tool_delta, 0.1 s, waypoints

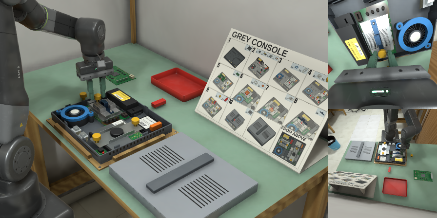R -221 677 1216, 0 100 0, -88 0 -47, 28. Base. Camera 734, 0 52 86, 100 0 0

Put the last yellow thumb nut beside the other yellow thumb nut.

R499500501500500499500 B501501500
